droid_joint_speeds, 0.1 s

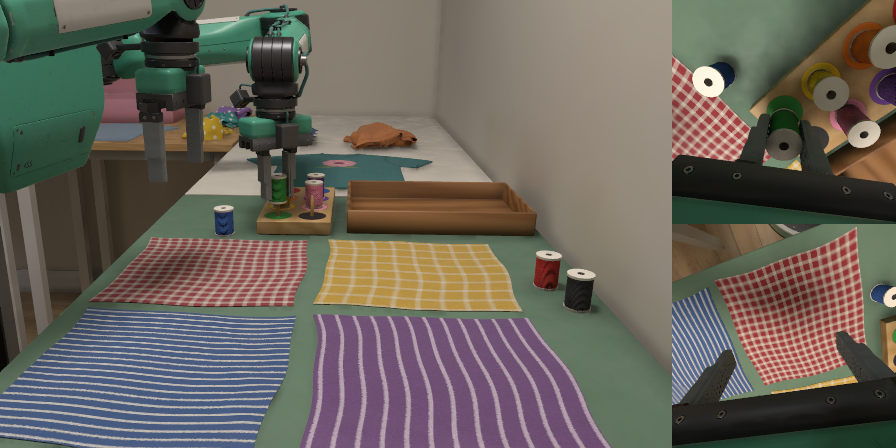R joints 98 53 -83 125 -78 98 -107, 452 -216 156, 0 0 -100, 0 100 0, 110. L joints 97 20 -97 102 95 -84 38, 526 2 69, 0 0 -100, 70 72 0, 31. Torso joints 491. Base. Camera 788 -974 321, -16 94 -29, 99 17 1

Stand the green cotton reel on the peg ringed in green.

[0.00, 0.00, 0.00, 0.00, 0.00, 0.00, 0.00, 0.00, -0.04, 0.00, -0.03, 0.01, -0.05, 0.03, 0.01, 0.77, 0.000, 0.000, 0.000, 0.00]
